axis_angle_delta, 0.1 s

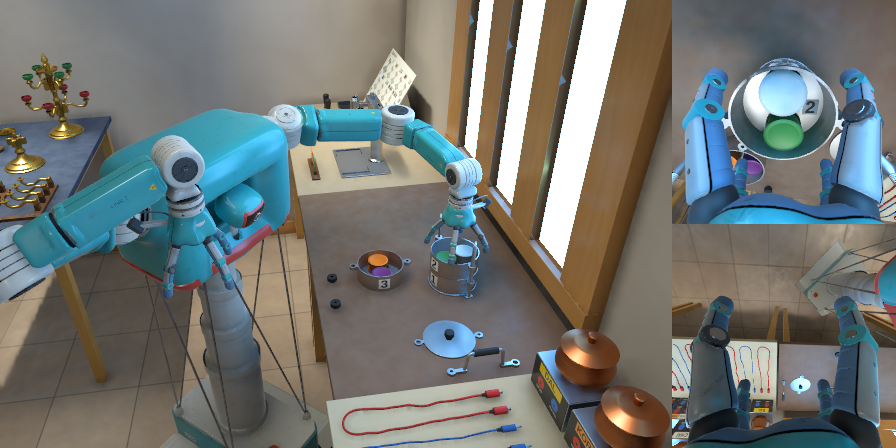R 315 -300 1162, 0 0 -100, 0 100 0, 126, tips 0 -73 123, 72 0 123, 0 72 123, -72 0 123. L 532 366 901, 0 0 -100, 97 26 0, 126, tips 0 77 120, 77 0 121, 0 -77 121, -77 0 121. Base. Camera 978 -812 1761, -49 69 -54, 83 56 -3

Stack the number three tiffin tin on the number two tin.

right position: 0.0 0.0 0.0
left position: -0.1 0.0 4.9; rotation: 0.00 0.10 -1.00 0.5; thumb: 0.0 0.2 -0.1; index: 0.2 0.0 -0.1; middle: 0.0 -0.2 -0.1; ring: -0.1 0.0 -0.1
base: 0.0 0.0 0.0
